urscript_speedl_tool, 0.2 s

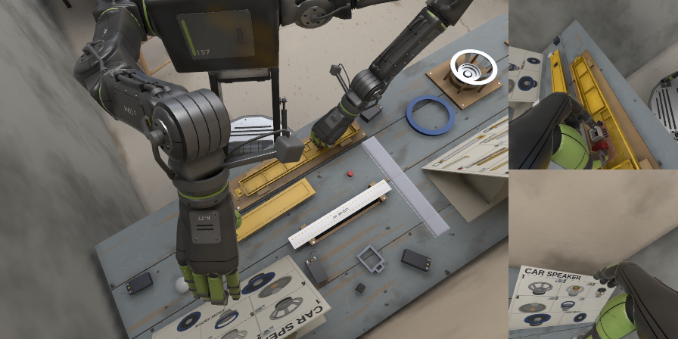R -75 489 65, 0 100 1, 0 1 -100, 96, tips 15 -12 123, 21 106 124, 4 106 125, -13 107 122, -28 104 102. L 132 893 448, 3 100 -1, 85 -2 52, 20, tips 15 -20 124, 16 -67 125, 6 -45 63, -10 -42 56, -22 -42 51. Base. Camera 951, -8 93 37, 100 8 0

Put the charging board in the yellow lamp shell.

speedl(in_tool([0.000, 0.000, 0.000, 0.00, 0.00, 0.00]), a=5) # right
rq_move(0) # right
set_thumb([0.000, 0.000, 0.000]) # right
set_index([0.000, 0.000, 0.000]) # right
set_middle([0.000, 0.000, 0.000]) # right
set_ring([0.000, 0.000, 0.000]) # right
set_little([0.000, 0.000, 0.000]) # right
speedl(in_tool([0.003, 0.001, 0.003, 0.00, 0.00, 0.00]), a=5) # left
rq_move(241) # left
set_thumb([0.000, 0.000, 0.000]) # left
set_index([0.000, 0.000, 0.000]) # left
set_middle([0.000, 0.000, 0.000]) # left
set_ring([0.000, 0.000, 0.000]) # left
set_little([0.000, 0.000, 0.000]) # left
set_base([0.000, 0.000, 0.00])
